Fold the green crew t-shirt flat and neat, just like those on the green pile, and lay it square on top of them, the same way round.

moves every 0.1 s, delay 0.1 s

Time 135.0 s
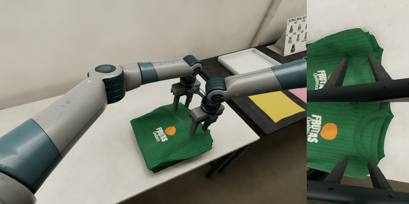C548 R548658338499600500592501540060e620551316 L532659374499600500592501539060e459579333 E500548

R480487490503500492500e469488520 L478487492503500492500
R475489488504500491500 L473489490503500491500e446499507
R472490486504500491500 L469490489503500491500
R469492483504500491500 L467490487503500491500
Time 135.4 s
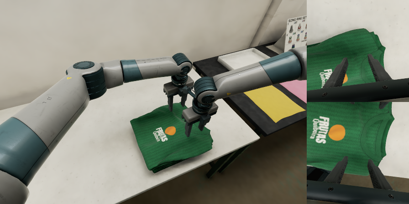C548 R541655335509600504591491540060e609547323 L525655372508600504592491539060e441578336 E500548

R467492482504500491500 L465492486503500491500
R465493482504500491500 L464492485503500491500
R464494481504500491500 L462494485503500491500
R463495480504500491500 L461494485503500491500
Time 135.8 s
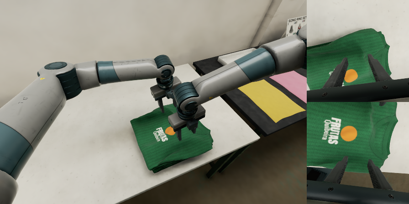C548 R531652330519598508590479539060e592546331 L514652368518598508590480539060e421579335 E500548

R463496480504500491500 L461495486504500491500
R464496481504500491500 L462496486504500491500
R465497482504500491500e435501511 L464497486504500491500
R467498482504500491500 L466498486503500491500
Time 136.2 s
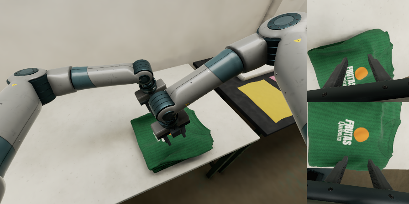C548 R519651324529595513587469537060e571547336 L502651364528595513587469538060e402582329 E500548

R468499483504500491500 L466498487504500491500
R469500483504500490500 L467500486504500490500
R469501484504500490500 L467501487504500490500
R469502483504500490500 L468502487504500490500
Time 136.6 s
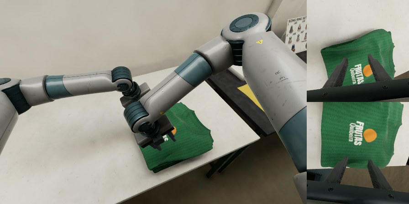C548 R509651319539591517583457536060e550549337 L491651360539591517583458536060e385585320 E500548

R470503483504500491500 L468503487504501490500
R470504483504500491500 L468504487504500491500e456505465
R471505484504500491500 L469505487504500491500
R471506484504500491500 L470506487504500491500
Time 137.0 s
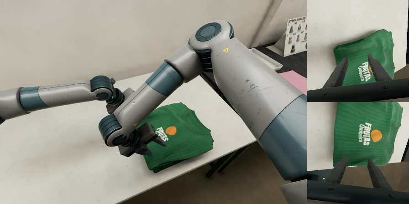C548 R499653314549585521578447534060e531553334 L480653356548585521578448534060e371587309 E500548

R472507485504500491500 L471507488504500491500
R474507486504500492500 L472507489503500491500
R476507487504499493500 L475506490503500492500
R480507489503499494500e468518485 L479505491503500493500
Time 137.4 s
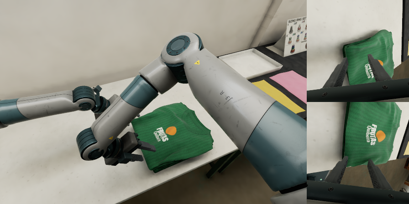C548 R490655310557579524572438531060e515558329 L471655353556579524572439532060e360588297 E500548

R484506491503500495500e477522488 L483505492503500495500
R488504493502500496500e487524492 L487504494502500496500
R491503494e494525495 L491504495501500497500
R495501496501500498500e498519497 L495501497
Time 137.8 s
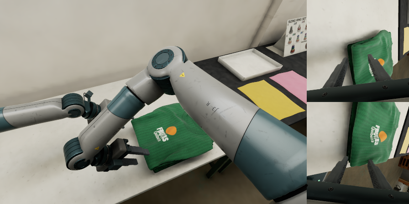C548 R485657308561575526569434530060e509565326 L466657351561575526569434530060e355588291 E500548

hold
hold
hold
hold
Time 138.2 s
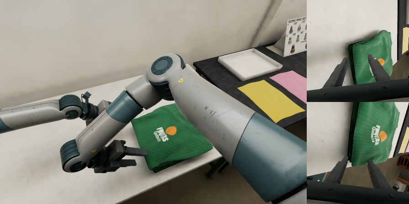C548 R484657307562574526568433529060e509568326 L465657351561575526568434530060e354588290 E500548

hold
hold
R501500499 L503500499
R502500499
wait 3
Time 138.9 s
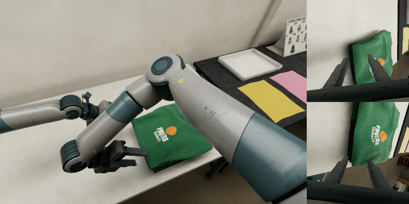C548 R485658307562574526568433529060e509568326 L466657351561575526568434530060e354589290 E500548

hold
R502500499 L502500499
R503502499 L503502499
R504504499 L505504500
R505505499 L505505501
R506505499 L505505501
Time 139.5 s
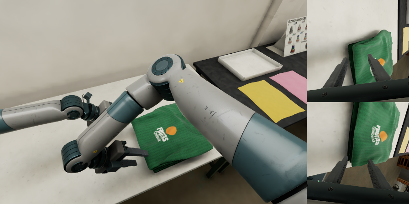C548 R485659307562574526568433529060e509569326 L466659351561575526568434530060e355590291 E500548

R506505499 L505505501
R506505500 L505505500
R506505500 L506505500
R506505500500500501500 L506504501
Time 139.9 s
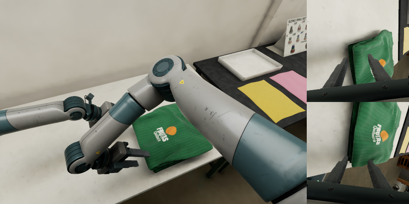C548 R487660307562574526568433529060e510570326 L468661352561575526569434530060e356591291 E500548

R505506500 L506504501
R505506500 L505505501
R505506500 L505505501
R506505499 L505505501
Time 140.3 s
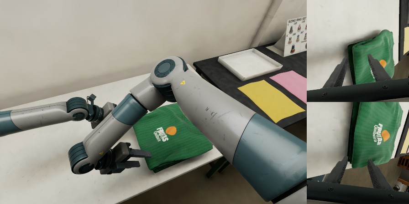C548 R488663308561575526569433529060e511571326 L469662352561575526569434530060e357592292 E500548

R506505499 L505505501
R506505499 L505505501
R506505500 L505505501501500500500
R505505500 L505505501
